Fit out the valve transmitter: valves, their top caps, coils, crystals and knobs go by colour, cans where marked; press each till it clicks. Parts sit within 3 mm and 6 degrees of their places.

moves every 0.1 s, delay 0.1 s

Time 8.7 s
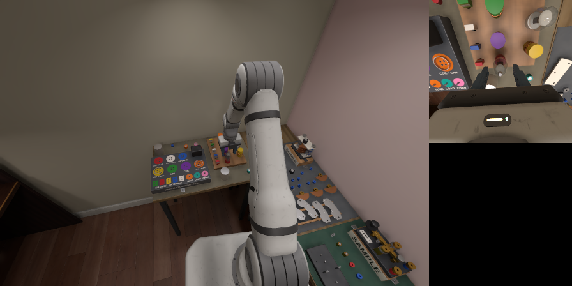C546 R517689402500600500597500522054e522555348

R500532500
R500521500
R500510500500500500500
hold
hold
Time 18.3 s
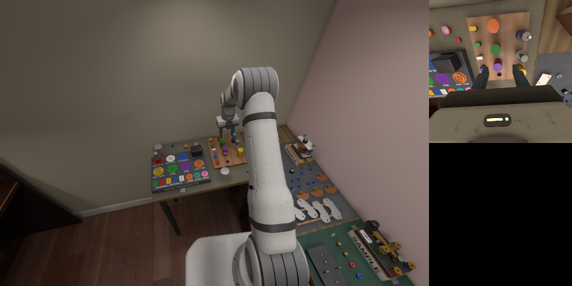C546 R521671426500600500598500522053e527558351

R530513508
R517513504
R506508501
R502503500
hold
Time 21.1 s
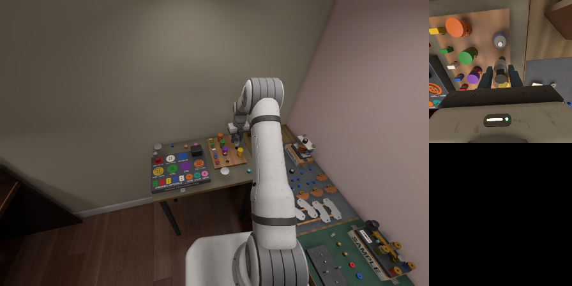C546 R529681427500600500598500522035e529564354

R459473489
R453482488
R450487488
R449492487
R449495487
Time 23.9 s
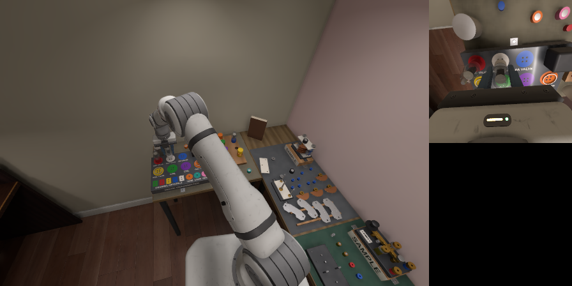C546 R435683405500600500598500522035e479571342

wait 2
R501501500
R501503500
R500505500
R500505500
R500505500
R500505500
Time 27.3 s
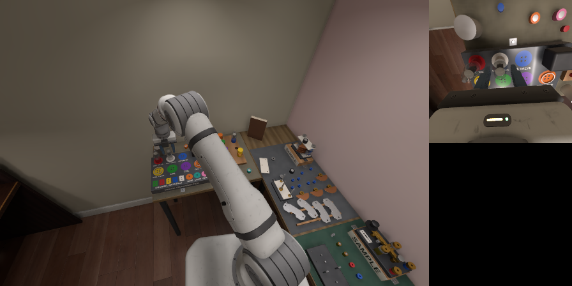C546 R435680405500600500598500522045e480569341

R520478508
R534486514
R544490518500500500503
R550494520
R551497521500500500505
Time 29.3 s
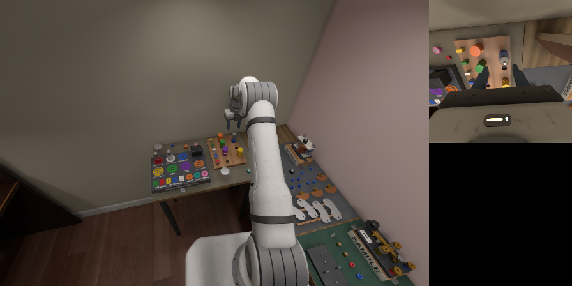C546 R528673442500600500598500522053e529573359

hold
hold
R499500499
R499501499
R499509499
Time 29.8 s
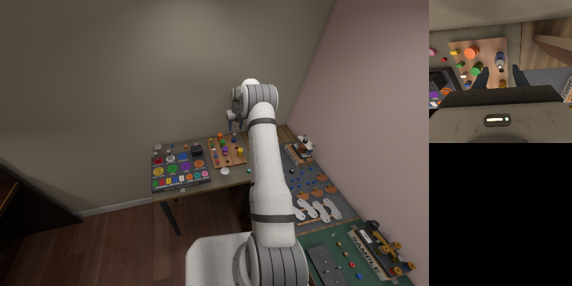C546 R529674443500600500598500522053e530573360

R499519499
R500530500
R500536500
R500538500
R500535500500500500492
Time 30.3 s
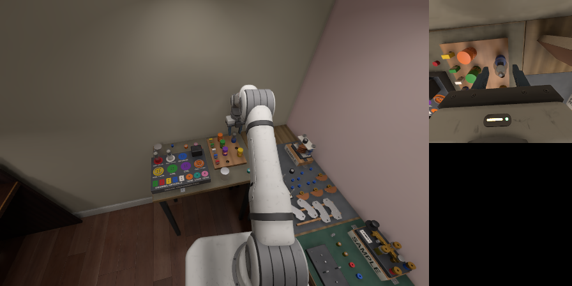C546 R529688442500600500598500522053e529582364

R500527500
R500518500
R500508500
hold
hold
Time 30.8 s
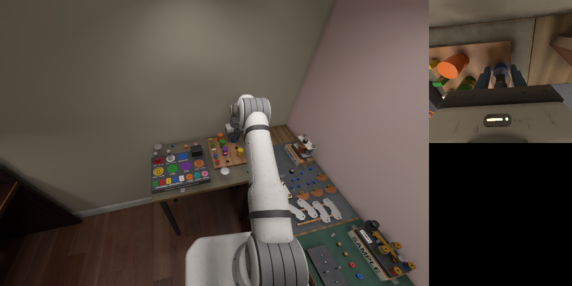C546 R529699443500600500598500522045e529588366

R500500499500500500479
hold
hold
hold
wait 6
R500489500
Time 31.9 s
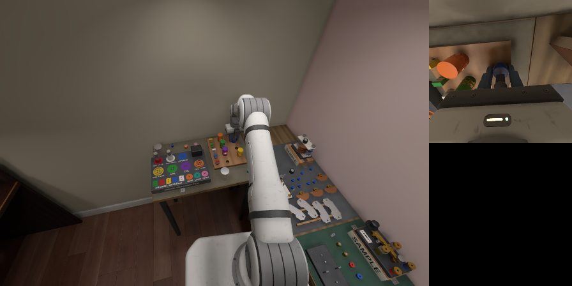C546 R529699443500600500598500522035e529588366

R499476499
R494463497
R487458494
R476461489
R465470484
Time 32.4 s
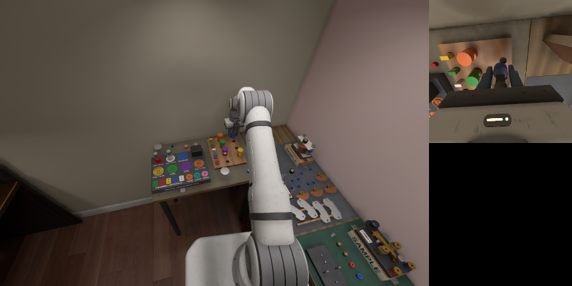C546 R525683441500600500598500522035e526574360

R457482481
R453490479
R452495478
R452496478
R452497478
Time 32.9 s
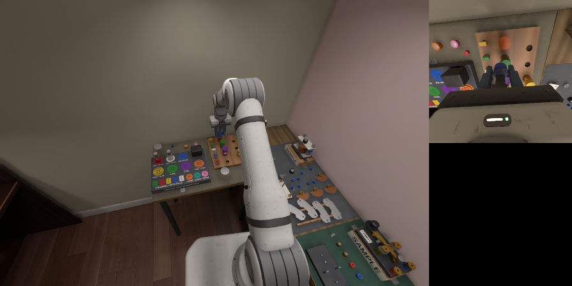C546 R501676430500600500598500522035e513565353

R452497478
R452496478
R452496478
R452496478
R452498478
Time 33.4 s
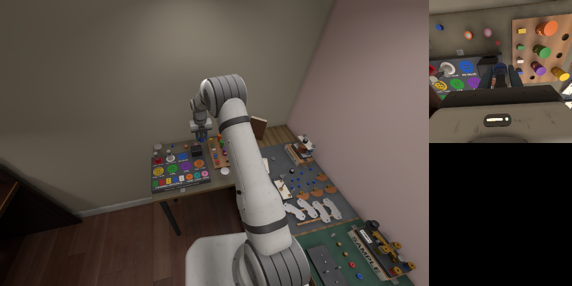C546 R475674419500600500598500522035e500561347

R454504479
R457513480
R467524485
R479532490
R490529496
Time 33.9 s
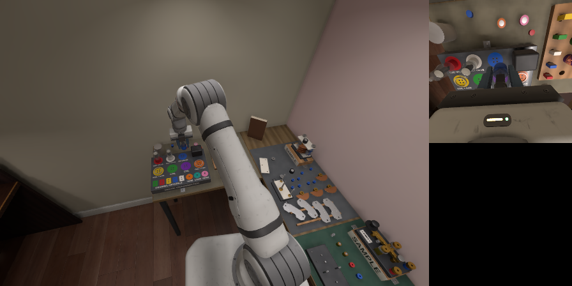C546 R454681409500600500598500522035e488566345

R496520498
R499510499
hold
hold
hold
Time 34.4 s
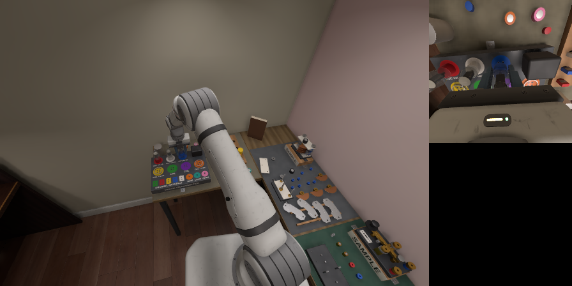C546 R452689408500600500598500522035e487570346

R501501500
R501503501
R500505501
R500505500
R500505499
R500505499
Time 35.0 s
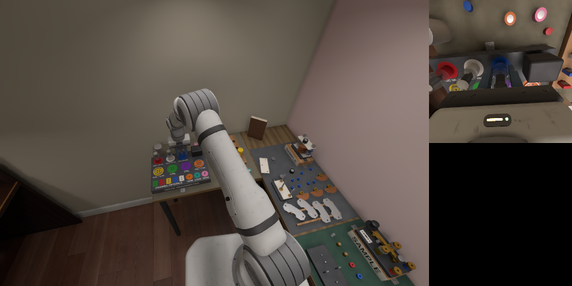C546 R452691409500600500598500522035e486571347

R500505500
R500506500
R500507500
R500508500
R500509500
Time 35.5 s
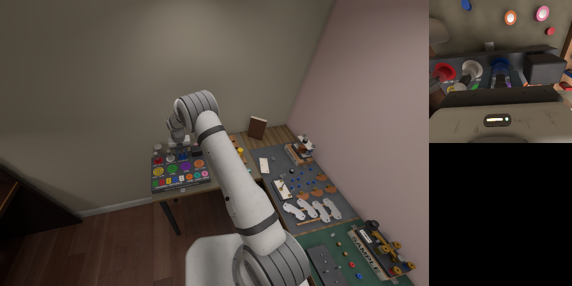C546 R452693409500600500598500522035e486573348

R500510499
R500511499
R500512499
R501514499
R501516498
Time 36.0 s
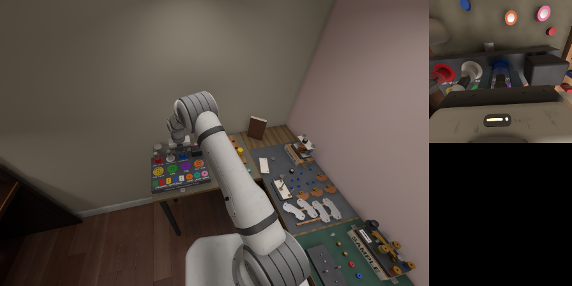C546 R452694409500600501598500522035e485574349

R501517498
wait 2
R500509499499500499507
R500502500499500499510
R500500500
hold
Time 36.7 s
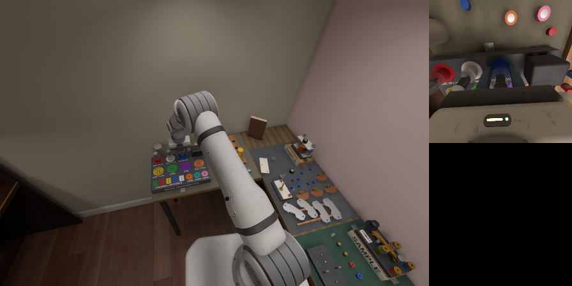C546 R452694409500600500598500522045e486573348

hold
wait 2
R500489500
R500477500
R500465500
R500458500
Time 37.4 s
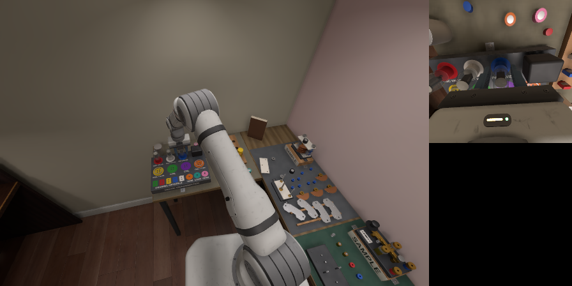C546 R452688409500600500598500522045e487568346

R500456500
R502461501
R509473508
R516486516500500500495
R525501523
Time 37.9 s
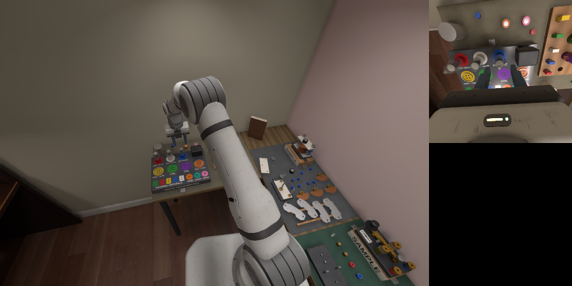C546 R453669410500600500598500522045e491560342

R531511528500500500493
R533520530
R532525529
R527532525
R522538521
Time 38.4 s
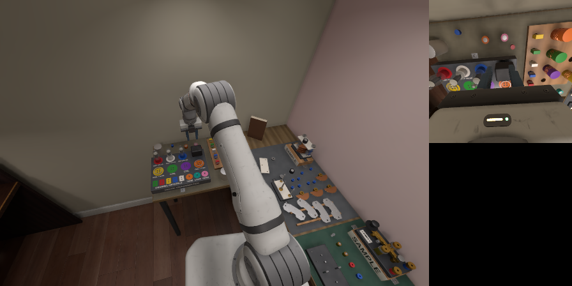C546 R471677426500600500598500522036e499571353

R516541514
R510539509500500500497
R505529504
R501520501
R500510500
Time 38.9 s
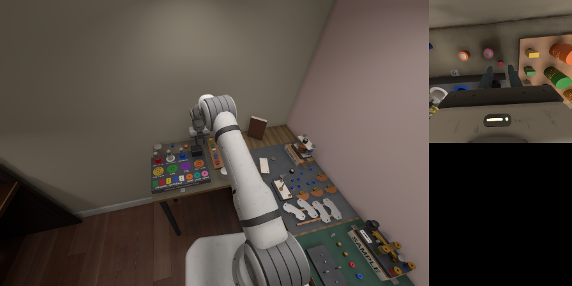C546 R477696431500600500598500522033e500584359

hold
hold
hold
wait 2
R500506499
R500513499500500500490
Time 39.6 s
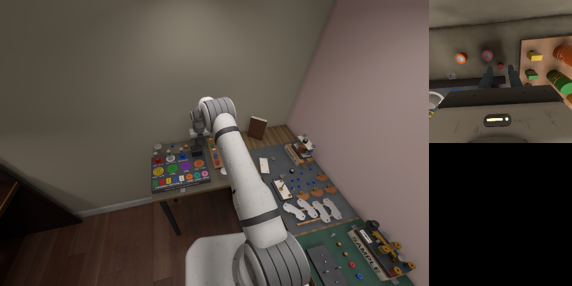C546 R477699431500600500598500522033e500585360

R500515499
R499511500
R500505500
R500502500
hold
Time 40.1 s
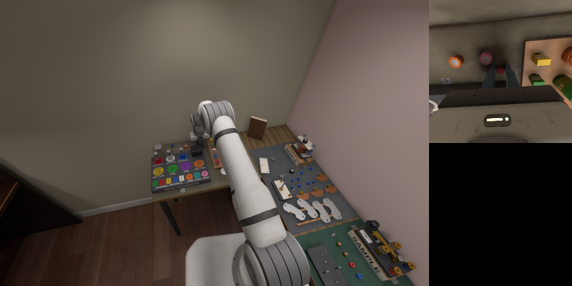C546 R477704431500600500598500522023e500589361

R500500500500500500477
hold
hold
hold
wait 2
R499489499
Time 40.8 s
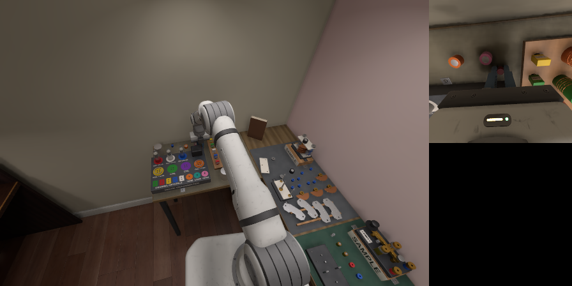C546 R477704431500600500598500522015e500589361

R498477498
R491466495
R483462491
R474462486
R468465483
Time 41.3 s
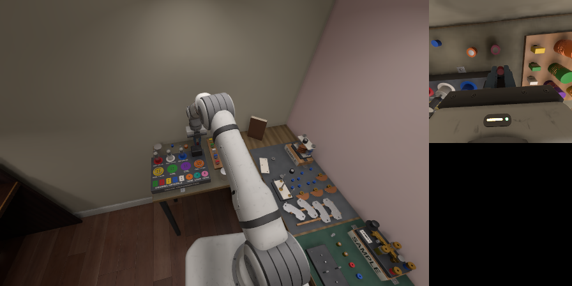C546 R470687428500600500598500522015e497577355

R464471481
R461475480
R459478478
R458480477
R458482477
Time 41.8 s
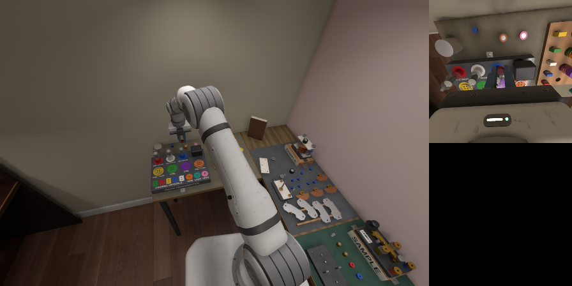C546 R449674417500600500598500522015e488568346

R458483478
R457484478
R457486477
R460489479
R465494481
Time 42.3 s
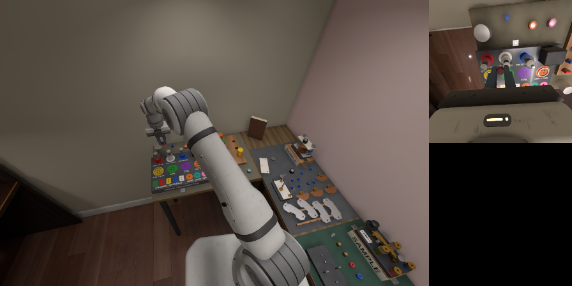C546 R426666405500600500598500522015e477567338

R475502487
R485507492
R494506497
hold
hold
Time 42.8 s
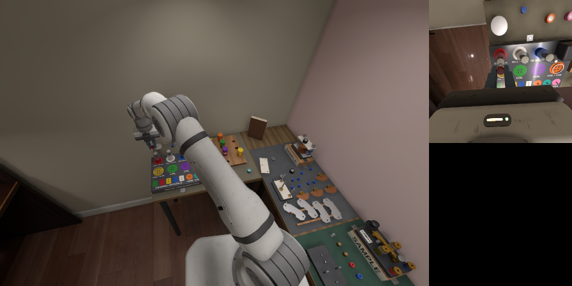C546 R418668401500600500598500522015e473570337

hold
hold
R500504500
R500508500
R500510500
R500508500
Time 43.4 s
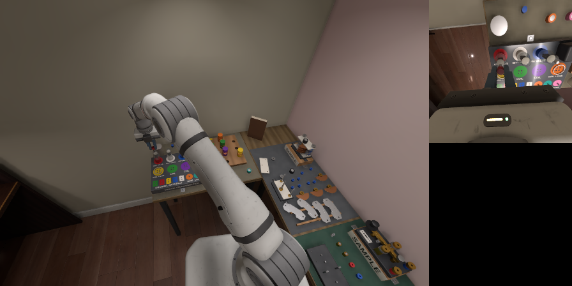C546 R419670401500600500598500522015e473571337

R500507500
R500506500
R500506499
R500505499
R500505499
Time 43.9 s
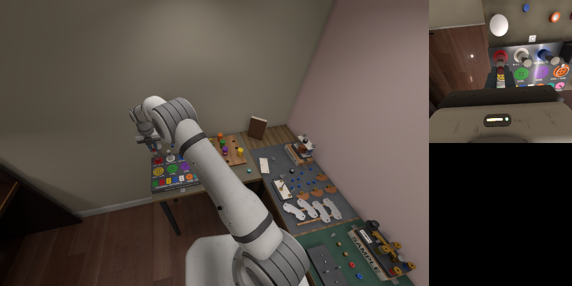C546 R418674401500600500598500522015e472572338

R500507500
R501509500
R501511499
R501512499
hold
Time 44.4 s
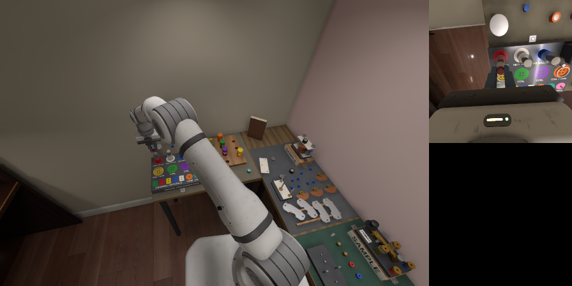C546 R418674401499600500598501522015e472573338

hold
R501513499
R501515499
R501518499
R501520499
R501522499
R501522499
R501519499
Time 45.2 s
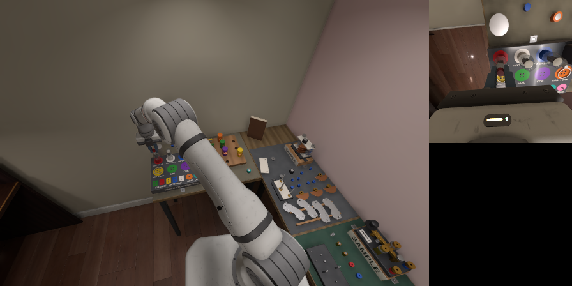C546 R418676402499600500598501522015e471574339

hold
hold
R500510499499500499507
R500502499499500499510
R500501499499500499509
R500499500500500500500
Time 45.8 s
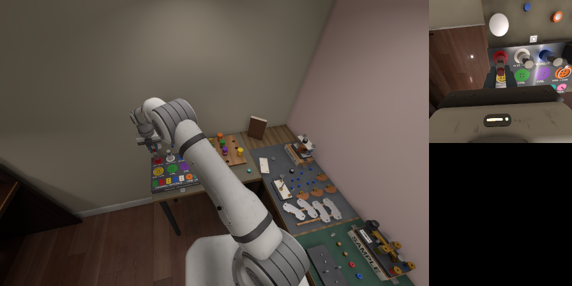C546 R419676400500600500598500522025e472573338

hold
hold
hold
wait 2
R500494500
R500489500
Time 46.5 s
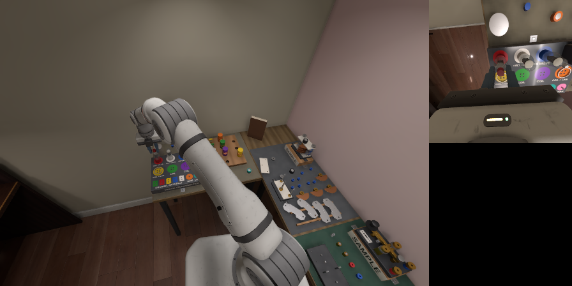C546 R419675401500600500598500522024e472573338

R500487500
R500488500
R500492500
R500496499
hold
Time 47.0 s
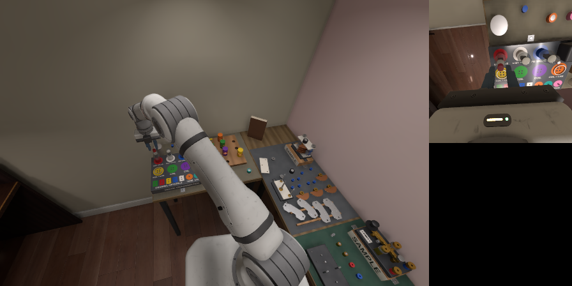C546 R418670401500600500598500522024e473571337

hold
R500500500500500500476
hold
hold
hold
hold
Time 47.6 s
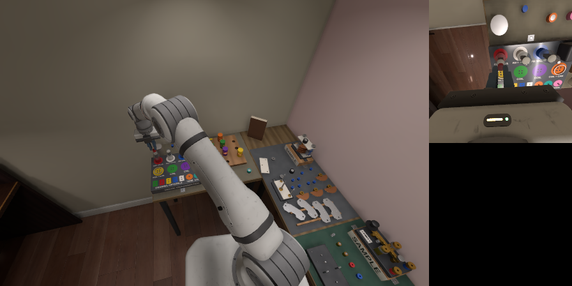C546 R418670401500600500598500522002e473570337

hold
hold
R500502500
R500505500
R501508500
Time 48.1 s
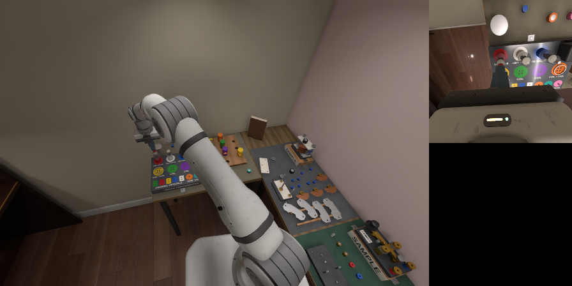C546 R418671401500600500598500522000e473571337

R501509499
R501512499
R502517498
R502521498
R502525498
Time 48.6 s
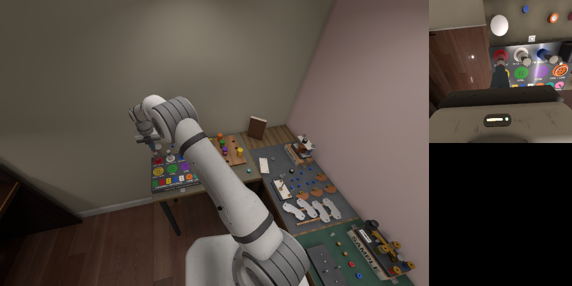C546 R418672402499600501598501522000e472571338

R502526498
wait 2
R502527498
R502529497
R502530497
hold
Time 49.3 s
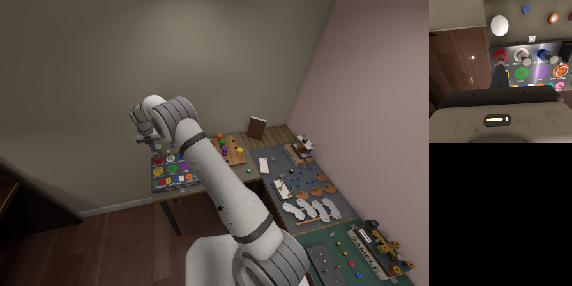C546 R417671402499600502598501522000e471571339

hold
R501516498
R500502500
R501494504499500499500
R504489510501500500510
R509493522503500501509
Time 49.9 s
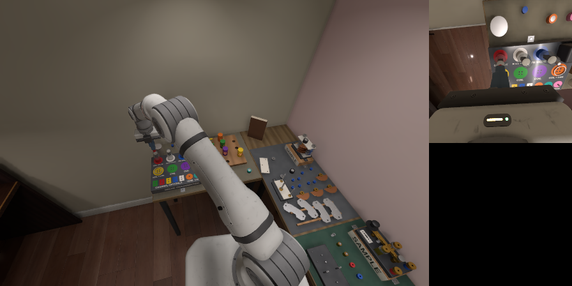C546 R419669403500600501598500522000e473571338

R512503533504500501516
R513512536504500501500
R512513533504500501512
R510513529504500501500
R510516528503500501511
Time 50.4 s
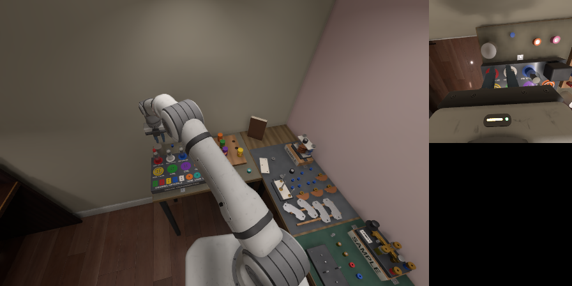C546 R425674420498600508598500522023e476579345

R511524531504500501500
R513532534505500501500
R511539529505500501500
R508541521505500501500
R503533511504500501500
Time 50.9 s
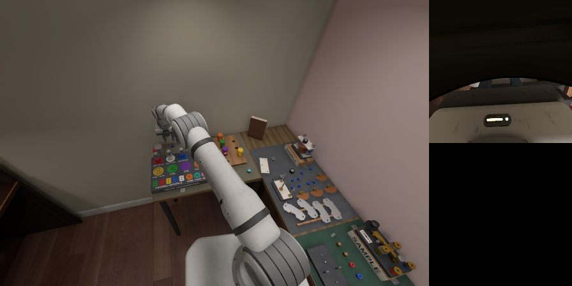C546 R431691435497599515598500522034e478597353

R501522504
R501511501
hold
R500500500
hold
R500501500
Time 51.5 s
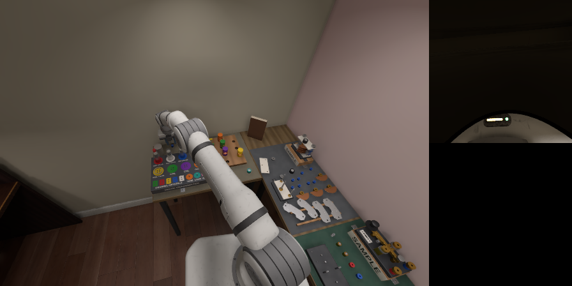C546 R432697436496599517598500522034e478601354

R500507499
R500512499500500500490
R500513500
R500511500
R501507500
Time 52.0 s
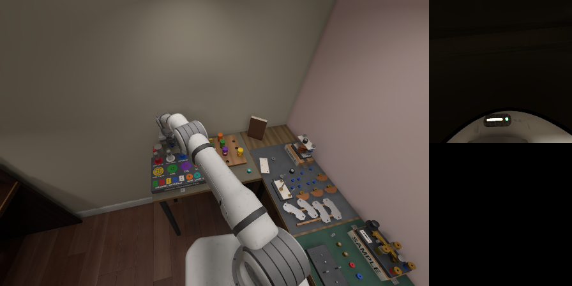C546 R432703436496599517598500522024e478605354

hold
hold
R500500500500500500476
hold
hold
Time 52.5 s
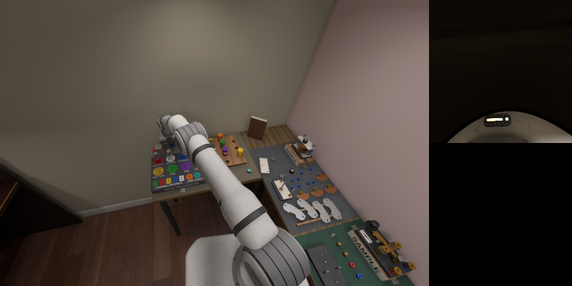C546 R432703436496599517598500522015e478605354

hold
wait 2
R500490499
R501479498
R503467495
R507462490
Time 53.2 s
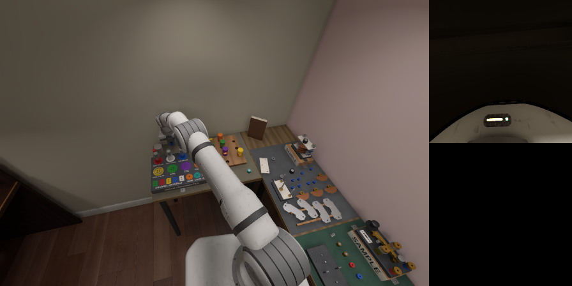C546 R432696435496598517598500522015e479598353

R512459485
R516460479500500500500
R519463475
R521467472
R523471469
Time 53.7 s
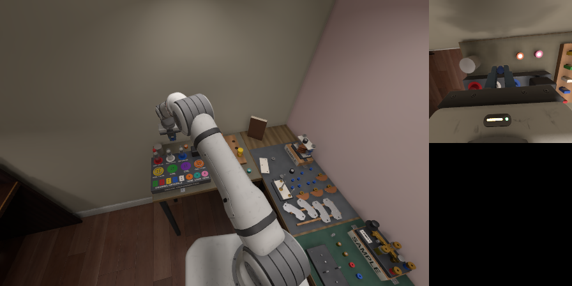C546 R441675424496598518598500522015e484570345

R524474468
R522479471
R519485475
R513495482
R507502489
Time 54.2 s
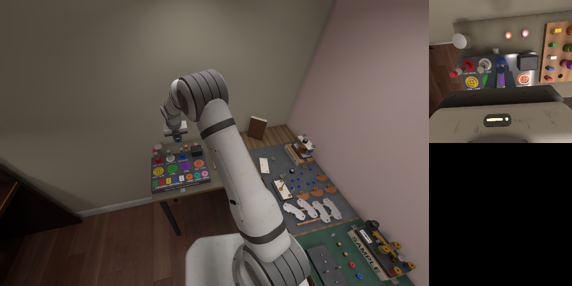C546 R451666410496598517598500522015e491552335

R503504495
hold
hold
hold
R500505501
R500509501
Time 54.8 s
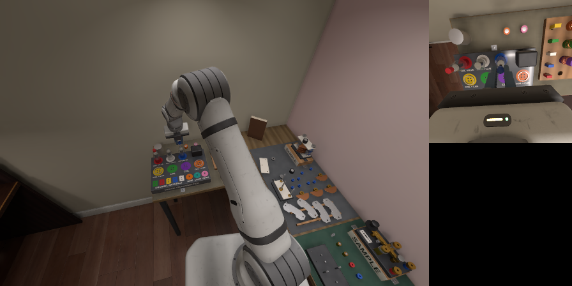C546 R452667408496598517598500522015e491552335

R500510501
R500508501
R500506500
R500506500
R500506500
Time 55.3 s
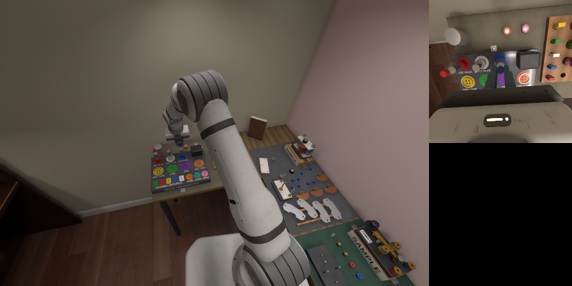C546 R452672409496598517598500522015e490555337

R500506500
R500507499
R500509499
R501513499
R501517499
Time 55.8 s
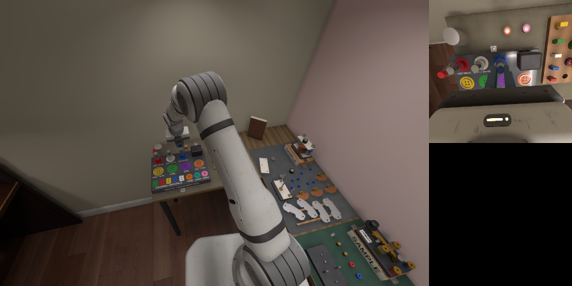C546 R452673409496598518598500522015e490555338

hold
hold
hold
hold
R500508500498500499507
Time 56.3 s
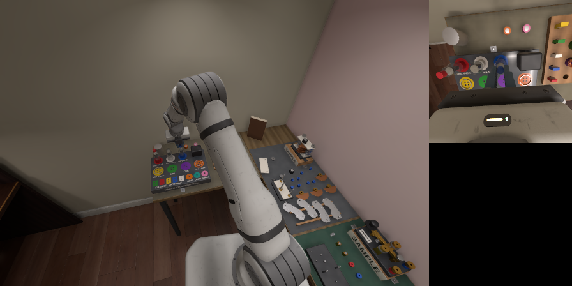C546 R452674409496598518598500522015e490556339

R500502500498500499510
R500501500499500500509
hold
hold
hold
R500499500
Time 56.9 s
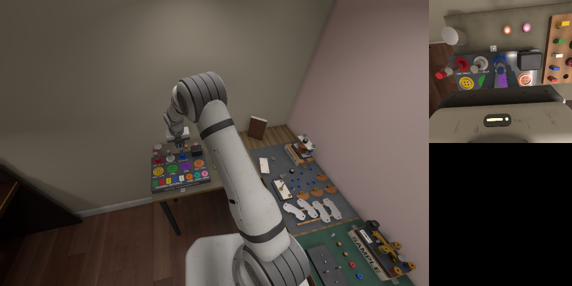C546 R452674409496598517598500522024e490556338

hold
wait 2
R500491500
R503483500
R513482500499500499500
R526488501498500499505
